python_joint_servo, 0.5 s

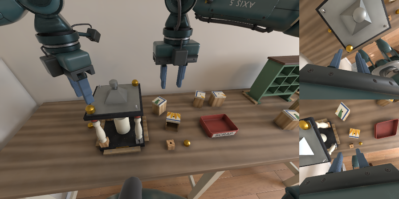R joints 120 32 -97 97 -64 97 64, 429 -117 258, -1 -1 -100, 2 -100 1, 40. L joints 116 38 -88 106 115 -101 -156, 394 134 261, 0 0 -100, -72 -69 0, 40. Torso joints 317. Base. Head -7 39. Camera 114 -10 457, 77 -9 -63, -12 -99 0
right.servo_j([2.092, 0.562, -1.692, 1.697, -1.112, 1.686, 1.109])
right.gripper.move(0.040)
left.servo_j([2.022, 0.664, -1.542, 1.854, 2.001, -1.761, -2.715])
left.gripper.move(0.040)
torso.move(0.317)
base.move(0.000, 0.000, 0.000)
head.move(-0.122, 0.680)

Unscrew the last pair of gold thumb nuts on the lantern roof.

right.servo_j([2.108, 0.273, -1.818, 1.336, -1.047, 1.618, 2.059])
left.servo_j([2.021, 0.665, -1.542, 1.855, 2.000, -1.760, -2.713])
head.move(-0.120, 0.680)
